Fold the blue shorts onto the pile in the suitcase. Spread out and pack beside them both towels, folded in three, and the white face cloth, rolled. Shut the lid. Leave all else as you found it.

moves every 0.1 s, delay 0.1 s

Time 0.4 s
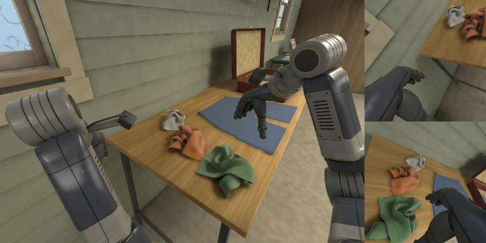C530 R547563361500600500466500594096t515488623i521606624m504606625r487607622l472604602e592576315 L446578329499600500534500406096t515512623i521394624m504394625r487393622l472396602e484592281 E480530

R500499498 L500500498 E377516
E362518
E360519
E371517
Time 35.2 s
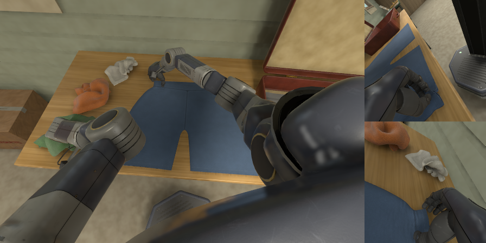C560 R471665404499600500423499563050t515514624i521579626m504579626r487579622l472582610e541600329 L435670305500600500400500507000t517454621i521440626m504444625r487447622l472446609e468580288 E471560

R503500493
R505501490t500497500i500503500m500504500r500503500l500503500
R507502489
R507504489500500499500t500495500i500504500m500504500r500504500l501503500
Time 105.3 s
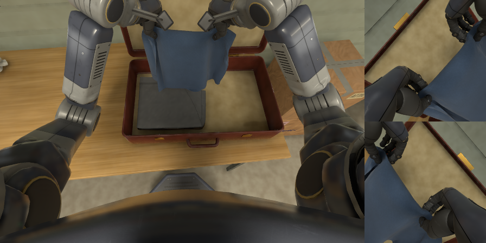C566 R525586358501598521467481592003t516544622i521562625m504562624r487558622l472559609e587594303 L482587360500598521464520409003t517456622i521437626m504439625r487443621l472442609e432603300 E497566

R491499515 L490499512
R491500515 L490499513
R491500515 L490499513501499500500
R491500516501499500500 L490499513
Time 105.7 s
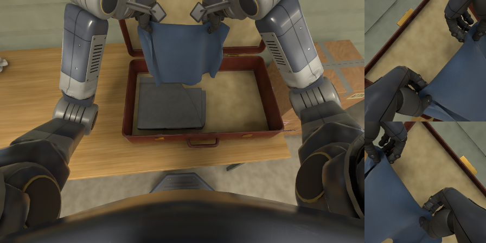C566 R522586365501598521466480592003t516544622i521562625m504562624r487558622l472559609e585592306 L478587365500598522465520409003t517456622i521437626m504439625r487443621l472442609e431602300 E497566

R490500516 L490500514501499500500
R490500516 L490500514
R490500516502500501500 L490500514501499500500
R491501515502499501500 L490500513
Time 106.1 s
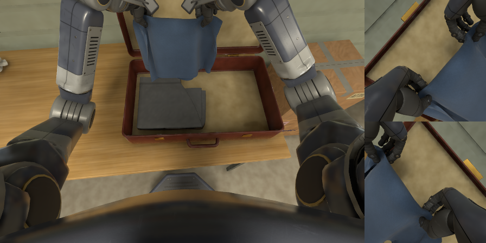C566 R517587373501598522465480591003t516544622i521562625m504562624r487558622l472559609e580590310 L473587373499597522466521408003t517456622i521437626m504439625r487443621l472442609e429601301 E497566

R491502514 L490501512501499500500
R492501513501499500500e496494505 L491501512
R493501512 L492501511501499499500
R494503511 L493502509
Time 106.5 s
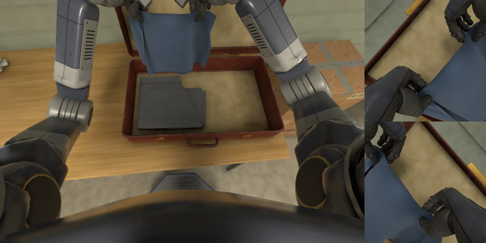C566 R514588379500597523464478591003t516544622i521562625m504562624r487558622l472559609e578589311 L469588379499597523467521408003t517456622i521437626m504439625r487443621l472442609e429600301 E497566

R494504509501500500500 L494504508501499500500
R494506508 L494506508
R494509508 L494509508
R495512507 L495511507
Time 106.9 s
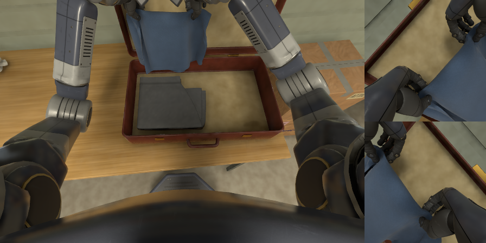C566 R511590384500597524463478590003t516544622i521562625m504562624r487558622l472559609e576588312 L467590383500597524468522408003t517456622i521437626m504439625r487443621l472442609e428600301 E497566

R496514506 L495513506
R496515504 L496515505
R497515503 L497516503
R498515499 L498515499
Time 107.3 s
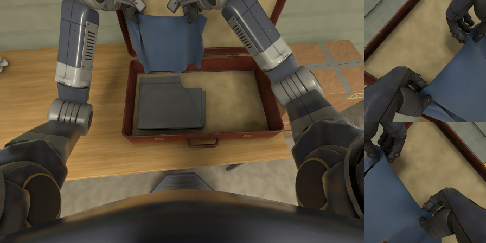C566 R509596388500597524463478590003t516544622i521562625m504562624r487558622l472559609e574590312 L465596387500597524468523408003t517456622i521437626m504439625r487443621l472442609e428602298 E497566

R500515496 L499515495
R501515491 L500515491
R501515487 L501516488
R501515486e506511490 L501515486
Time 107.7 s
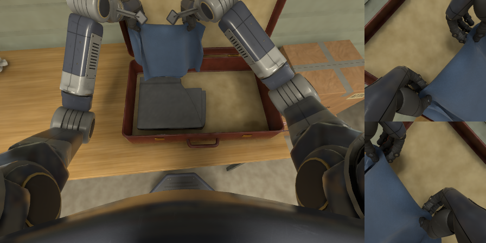C566 R508604387500597524463478590003t516544622i521562625m504562624r487558622l472559609e574595309 L464604385500597524468523408003t517456622i521437626m504439625r487443621l472442609e428607294 E497566

R501515485 L500515485
R501516484 L500516484e498512484
R501516483 L501516483
R501516483 L500516483
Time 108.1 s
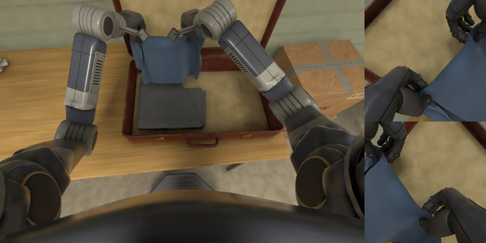C566 R508611381500597524463477590003t516544622i521562625m504562624r487558622l472559609e576601304 L464611379500597524468523408003t517456622i521437626m504439625r487443621l472442609e428613287 E497566

R501516482 L500516482
R501516480 L501516480
R501516480 L501516480
R502516480 L501516479
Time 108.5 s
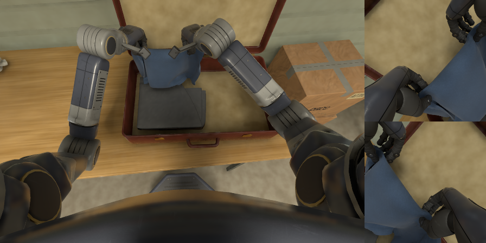C566 R508618373499597524463477590003t516544622i521562625m504562624r487558622l472559609e577607296 L465618372500597524468523408003t517456622i521437626m504439625r487443621l472442609e430619278 E497566

R501516479 L500516479
R501516479e502512480 L500516480
R501515480e502511480 L500515480
R501515480e500512479 L501515480
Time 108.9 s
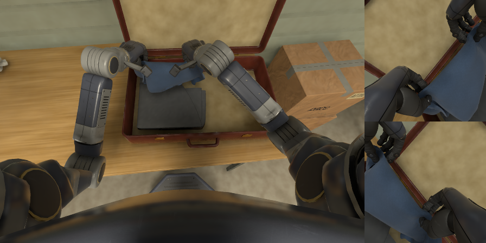C566 R509627364499597524463477590003t516544622i521562625m504562624r487558622l472559609e578615285 L465627362500597524468523408003t517456622i521437626m504439625r487443621l472442609e435625264 E497566

R501515480e499513478 L501515481
R501514481e498512478 L500514481
R501513483 L500513482
R501513483 L500513483
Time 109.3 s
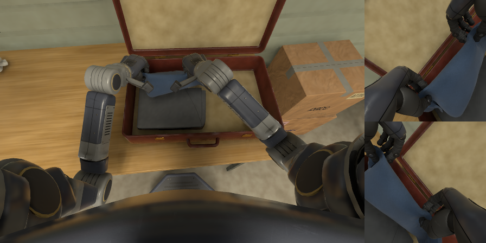C566 R509633356499597524463477590003t516544622i521562625m504562624r487558622l472559609e577621275 L465633354500597524468523408003t517456622i521437626m504439625r487443621l472442609e440628252 E497566

R501513483 L500513484
R501513484 L500513484
R501512484 L500512484
R501512484e492507474 L500512484
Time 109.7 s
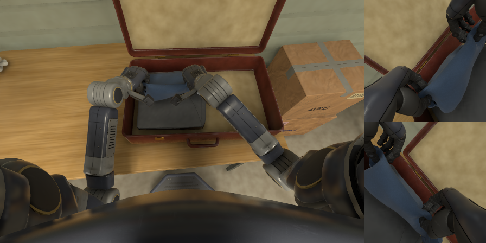C566 R509638350499597524463477590003t516544622i521562625m504562624r487558622l472559609e574624266 L465638349500597524468523408003t517456622i521437626m504439625r487443621l472442609e445629245 E497566

R501511485e492505475 L500511485
R501511486e494504477 L501511486
R501510486 L500511486500500501500
R501510487 L500510486
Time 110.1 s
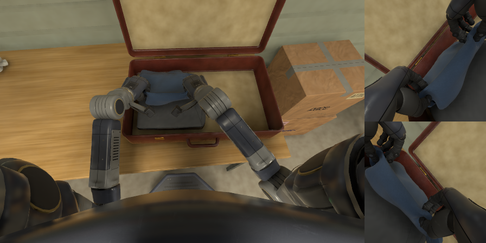C566 R509643344499597524463477590003t516544622i521562625m504562624r487558622l472559609e571627255 L465643342500597524468523408003t517456622i521437626m504439625r487443621l472442609e452628235 E497566

R501509487 L500509487
R501509487 L500509488
R501509487 L500509488
R501508488 L500508488
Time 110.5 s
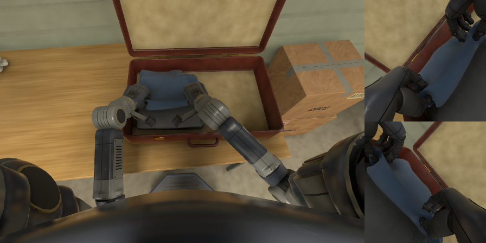C566 R509648338499597524463477590003t516544622i521562625m504562624r487558622l472559609e579624254 L465648337499597524468523408003t517456622i521437626m504439625r487443621l472442609e459626226 E497566

R501508489 L500507488
R500508490 L500507489
R501507490 L500507490
R501506490 L500507490
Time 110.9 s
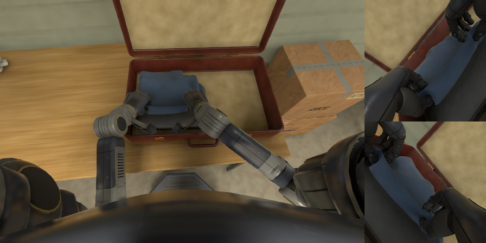C566 R509652334499597524463477590003t516544622i521562625m504562624r487558622l472559609e583623254 L466651333499597524468523408003t517456622i521437626m504439625r487443621l472442609e461624222 E497566

R501506491 L500506491
R500506491 L500505492
R500505492 L499505492
R500504493 L500505492
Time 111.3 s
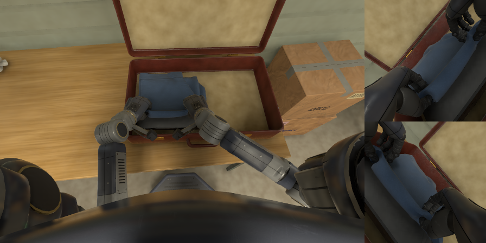C566 R509655330499597524463477590003t516544622i521562625m504562624r487558622l472559609e587621254 L466655329499597524468523408003t517456622i521437626m504439625r487443621l472442609e464622217 E497566

R500504493 L500504493
L500503495
hold
hold
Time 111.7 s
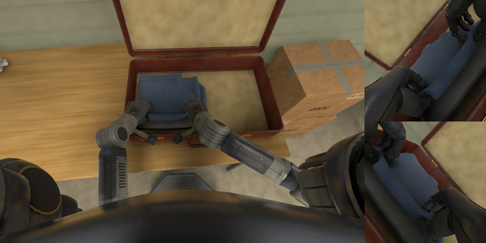C566 R510656328499597524463477590003t516543622i521562625m504562624r487558622l472559609e589620254 L466656327499597525468523408003t517456622i521437626m504439625r487443621l472442609e465621215 E497566

hold
R500500496 L499500496
R501500493 L500500493
R501500493 L500500493
R500499494t502520491 L500500494t501481491
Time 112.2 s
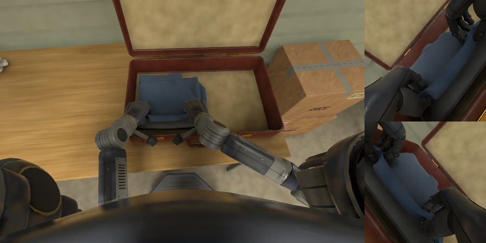C566 R510656327499597524463477590004t516543622i521562625m504562624r487558622l472559609e589620254 L466656326499597525468523408003t517456622i521437626m504439625r487443621l472442609e466620214 E497566

R500499496t502519491i500484494m500494498 L499500496t501483492i499516495m501506498
R500500497t502518492i500484495 L499501497t500484493
Rt500512495i500488496m500496499r501500500l500501500 Lt500490496i500513496m500504499r500499500l500499500
Rt499497500i499496498m501500500r501504500l500505500 L500500498t498503500i500505498m500500499r500495500l500495500
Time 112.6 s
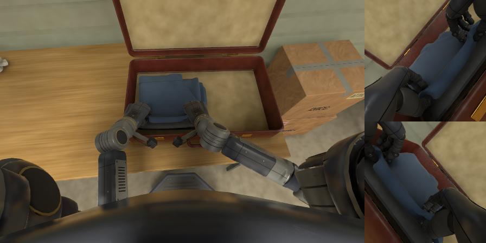C566 R510656325499597524463477590004t517543622i522562626m504561625r487558622l472559609e590619254 L466656324499597525468523408004t517457622i521437626m504439625r487443621l472442609e466619213 E497566

R500499498t498487502i499502499m500503500r500507500l500507500 L500499498t498513502i500498499m500496500r500492500l500493500
R500498498t498486502i499503500m500504500r500507500l500507500 Lt497514502i500497500r500493500l500493500
Rt498488502i500503501r500504500 L499499499t498512501i500497500m500496501
Rt499492501i500504501m500504501r500504500l500504500 Lt499508501i500496500m500496501r500496500l500495500
